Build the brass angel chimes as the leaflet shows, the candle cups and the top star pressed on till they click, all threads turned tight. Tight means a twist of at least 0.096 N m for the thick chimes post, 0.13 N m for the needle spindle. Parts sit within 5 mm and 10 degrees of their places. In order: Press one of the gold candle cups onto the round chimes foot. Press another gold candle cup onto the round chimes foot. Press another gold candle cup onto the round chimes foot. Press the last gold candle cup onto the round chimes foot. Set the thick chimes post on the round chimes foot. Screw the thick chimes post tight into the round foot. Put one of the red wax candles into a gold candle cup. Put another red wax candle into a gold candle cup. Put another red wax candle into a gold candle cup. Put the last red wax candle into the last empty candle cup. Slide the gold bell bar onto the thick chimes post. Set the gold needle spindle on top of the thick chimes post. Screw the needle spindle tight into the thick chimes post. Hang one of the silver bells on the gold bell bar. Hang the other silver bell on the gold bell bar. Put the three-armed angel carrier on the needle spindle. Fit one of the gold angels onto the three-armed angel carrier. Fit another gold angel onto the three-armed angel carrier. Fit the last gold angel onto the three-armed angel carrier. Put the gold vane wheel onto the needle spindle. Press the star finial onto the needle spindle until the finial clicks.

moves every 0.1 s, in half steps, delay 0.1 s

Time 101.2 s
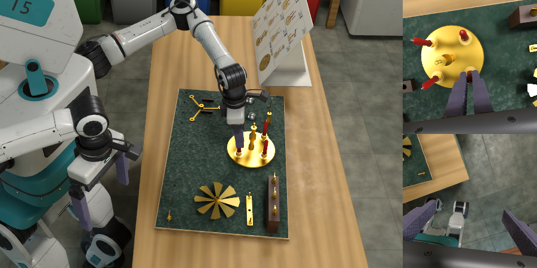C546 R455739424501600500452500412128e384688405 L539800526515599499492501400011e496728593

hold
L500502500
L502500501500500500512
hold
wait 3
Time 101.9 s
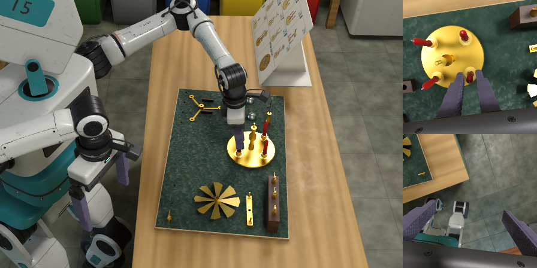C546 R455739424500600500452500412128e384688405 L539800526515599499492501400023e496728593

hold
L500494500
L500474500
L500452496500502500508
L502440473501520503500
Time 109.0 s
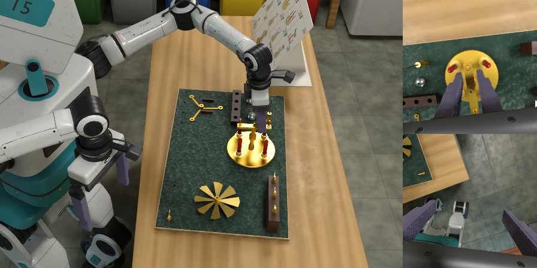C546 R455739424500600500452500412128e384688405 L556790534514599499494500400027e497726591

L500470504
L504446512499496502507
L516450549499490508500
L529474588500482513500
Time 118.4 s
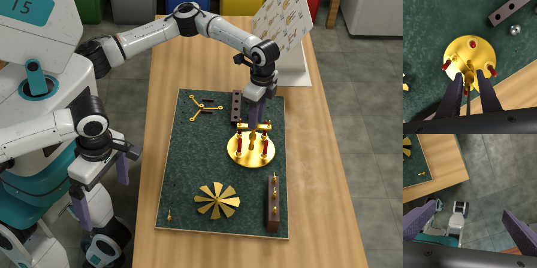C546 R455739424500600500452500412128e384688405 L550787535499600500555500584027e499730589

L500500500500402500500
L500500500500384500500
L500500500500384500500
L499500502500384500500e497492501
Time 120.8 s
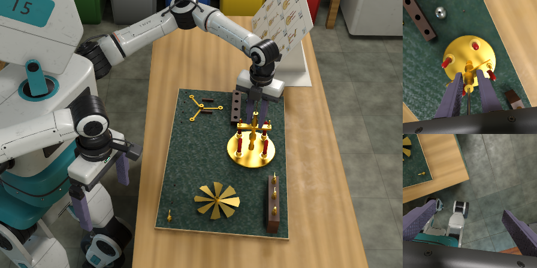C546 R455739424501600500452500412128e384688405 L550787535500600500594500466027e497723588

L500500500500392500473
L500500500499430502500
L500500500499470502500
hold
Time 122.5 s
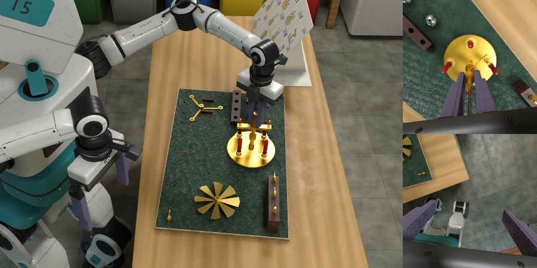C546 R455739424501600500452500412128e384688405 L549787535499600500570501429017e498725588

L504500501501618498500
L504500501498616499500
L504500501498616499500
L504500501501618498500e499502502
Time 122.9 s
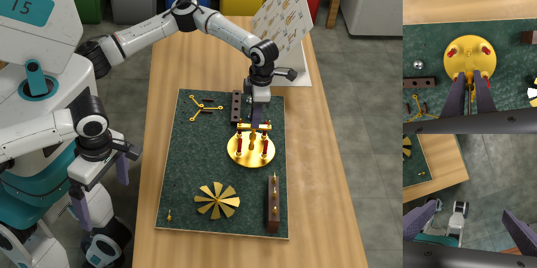C546 R455739424501600500452500412128e384688405 L549787535500600500490500401017e498726589

L504500501501618498500
L504500501498618499500
L504500501498618499500
L504500500500616500500e500502500
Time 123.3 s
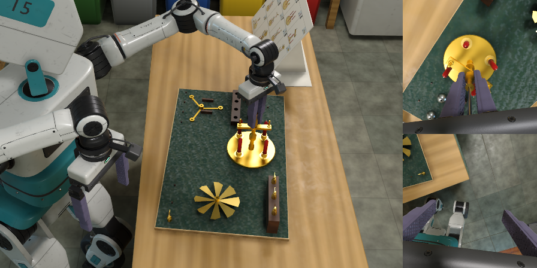C546 R455739424501600500452500412128e384688405 L550787535500600500417500444017e498727589

L504500500500616500500
L502500501498618499500
L502500501498618499500
L502500501500618500500
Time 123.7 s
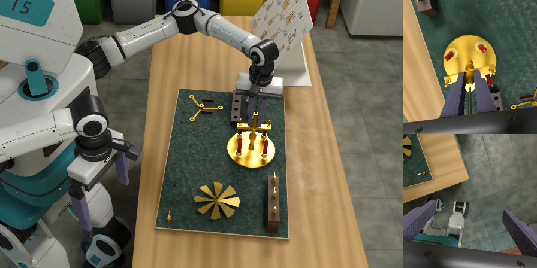C546 R455739424501600500452500412128e384688405 L550787535500600500404500528017e498729589

L502500501500618500500e501500498
L502500501500616500500
L502500501500616500500
L502500501500618500500
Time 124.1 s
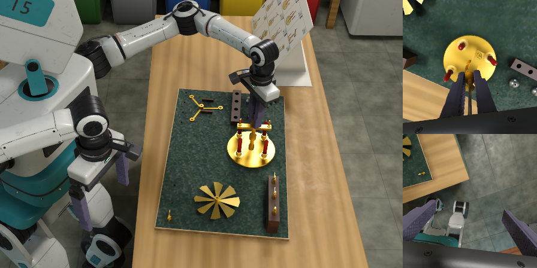C546 R455739424501600500452500412128e384688405 L550787535500600500461500592017e499729589

L502500501498618499500
L502500501498608499510e499500502
L502500501500570500500
L502500501500530500500
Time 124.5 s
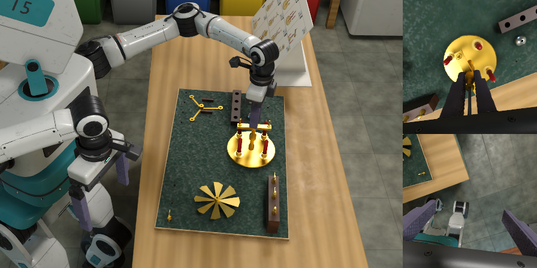C546 R455739424501600500452500412128e384688405 L550787535499600500544501590017e499731589

hold
L500500500500502500500
hold
hold
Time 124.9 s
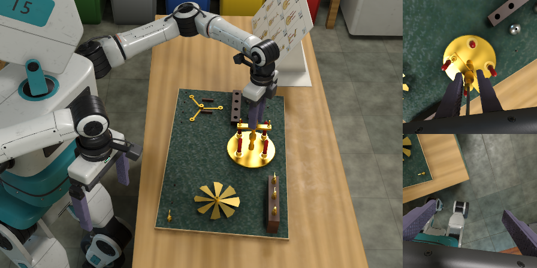C546 R455739424500600500452500412128e384688405 L550787535499600500555500583027e499731589

hold
hold
L500500500500450500500
L500500500500402500500
L500500500500384500500
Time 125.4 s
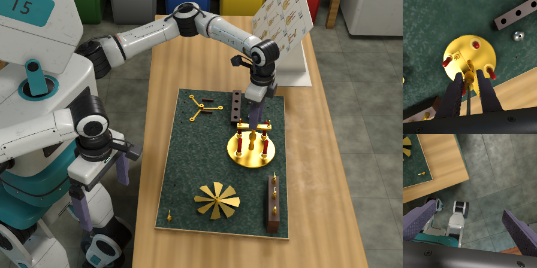C546 R455739424500600500452500412128e384688405 L550787535499600500533500594027e499730589

L500500500500384500500e497492501
L500500500500384500500
L500500500500384500500
L500500500500382500500
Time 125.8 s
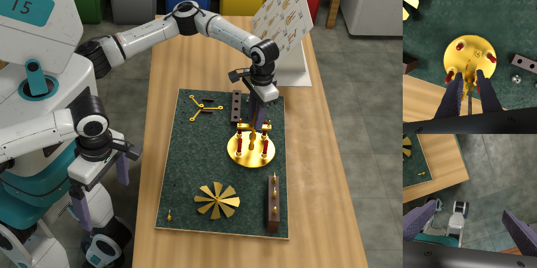C546 R455739424501600500452500412128e384688405 L550787535500600500449500586027e499729589

L500500500500382500500e497492501
L500500500500384500500
L500500500500384500500
L500500500500382500500
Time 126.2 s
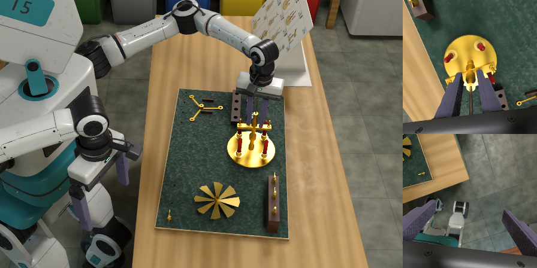C546 R455739424501600500452500412128e384688405 L550787535500600500404500527027e498728589

L500500500500382500500e499490497
L500500500500384500500
L500500500500384500500
L500500500500384500500
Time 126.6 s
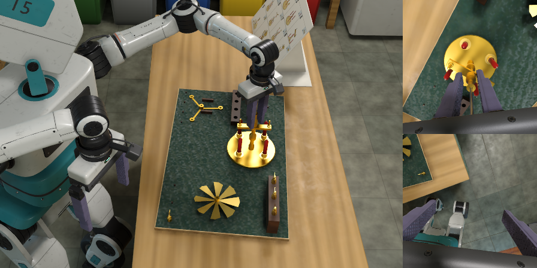C546 R455739424500600500452500412128e384688405 L550787535500600500425500434027e498727589

L500500500500384500500e499492497
L500500500500382500500
L500500500500382500500
L500500500500384500500
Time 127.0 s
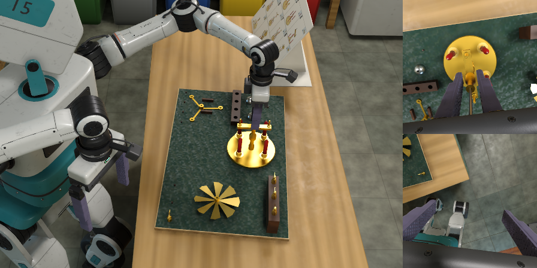C546 R455739424500600500452500412128e384688405 L550787535500600500503500400027e498726589

L500500500502384501500e497488497
L500500500502384501500
L500500500500384500500
L500500500500382500500
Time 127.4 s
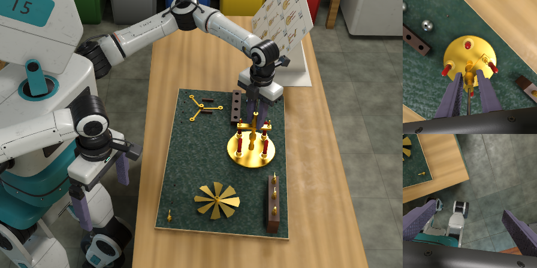C546 R455739424501600500452500412128e384688405 L550787535500600500578500438027e498724588

L500500500500382500500e496488499
L500500500500384500500
L500500500500392500473
L500500500500428500500
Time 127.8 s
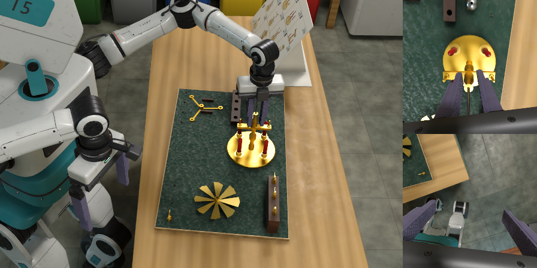C546 R455739424501600500452500412128e384688405 L550787535500600500598500520027e497722588

L500500500500468500500
hold
hold
hold
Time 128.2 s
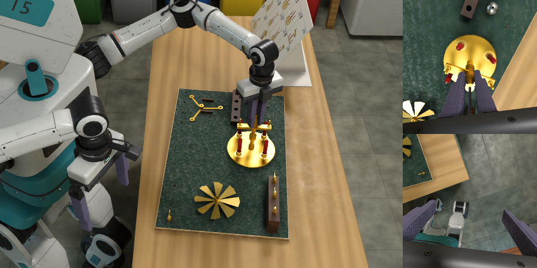C546 R455739424501600500452500412128e384688405 L550787535500600500591501542017e497722588

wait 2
L502500501500550500500
L502500501500598500500
L502500501500616500500e503506499
L504500501500618500500
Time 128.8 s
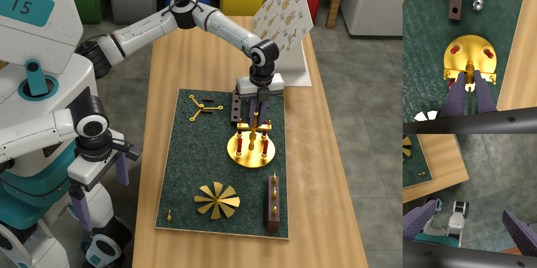C546 R455739424501600500452500412128e384688405 L550787535499600500598501519017e497723588

L504500501500618500500
L504500501500618500500
L504500501500618500500e499502502
L504500501500618500500
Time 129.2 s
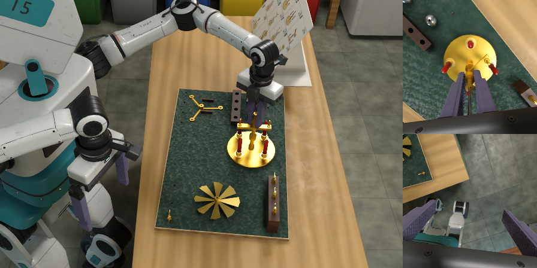C546 R455739424501600500452500412128e384688405 L550787535499600500578501437017e498725588

L504500501500618500500
L504500501498618499500
L504500501498616499500
L504500501501616498500e499504502
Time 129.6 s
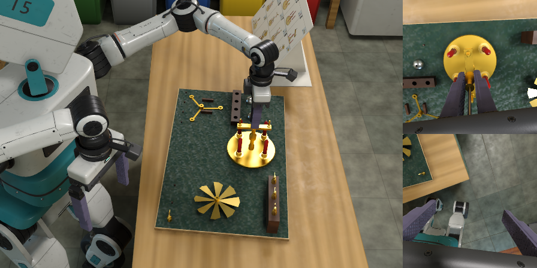C546 R455739424501600500452500412128e384688405 L550787535500600500490500401017e498726589

L504500501499618497500
L504500501498618499500
L504500501500618500500
L502500501500618500500e499502502
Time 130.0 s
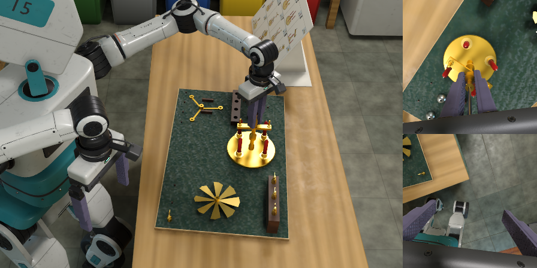C546 R455739424501600500452500412128e384688405 L550787535500600500417500444017e498728589

L502500501500618500500
L502500501500618500500
L502500501500616500500
L502500501500616500500
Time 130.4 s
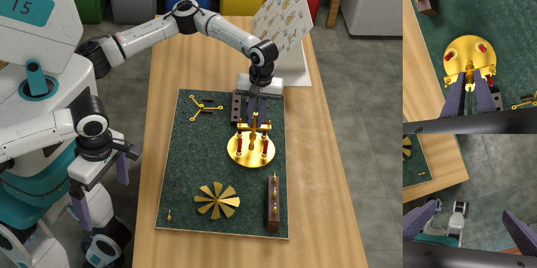C546 R455739424501600500452500412128e384688405 L550788535500600500404500528017e498729589

L502500501500618500500e500500500
L502500501500618500500
L502500501500616500500
L502500501500616500500
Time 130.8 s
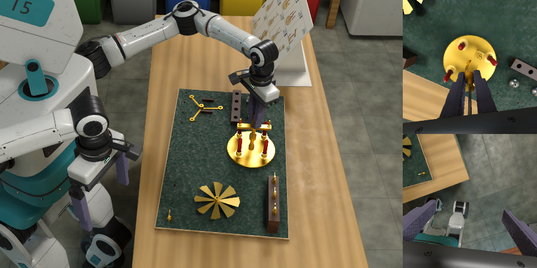C546 R455739424501600500452500412128e384688405 L550788535500600500461500592017e499730589

L502500501500616500500
L502500501500610500510e500500500
L502500501500572500500
L502500501500530500500
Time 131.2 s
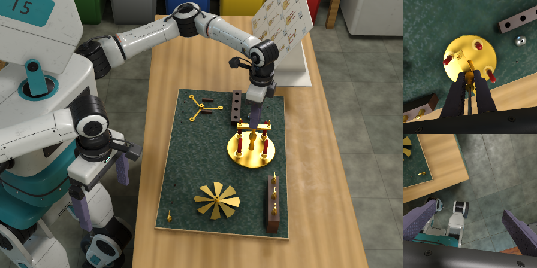C546 R455739424501600500452500412128e384688405 L550788535500600500544500590017e499731589

L502500501500508500500
hold
hold
hold
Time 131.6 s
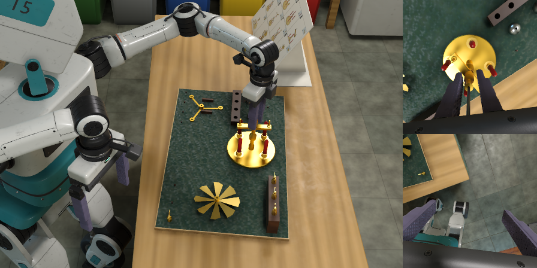C546 R455739424500600500452500412128e384688405 L550788535500600500556500583027e499731589

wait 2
L500500500500452500500
L500500500500402500500
L500500500500384500500
L500500500500384500500e498492499
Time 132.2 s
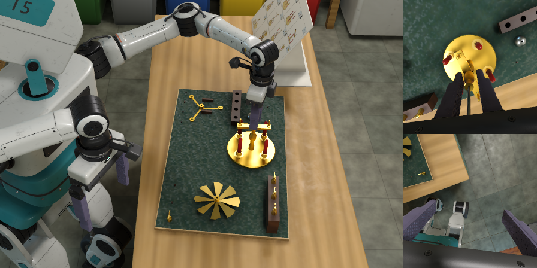C546 R455739424500600500452500412128e384688405 L550788535500600500523500597027e499731589

L500500500500384500500
L500500500500384500500
L500500500500382500500
L500500500500382500500e498492499
